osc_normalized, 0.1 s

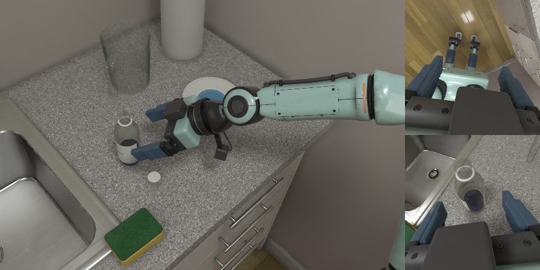R 330 -551 101, 80 -18 -57, -22 -98 0, 94. L 295 -41 236, 0 0 -100, 0 -100 0, 94. Camera 271 -59 701, -7 -63 -77, -100 4 6

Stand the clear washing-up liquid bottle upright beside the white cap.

[-0.063, 0.017, 0.064, 0.000, 0.000, 0.000, -1.00, 0.000, 0.000, 0.000, 0.000, 0.000, 0.000, -1.00]
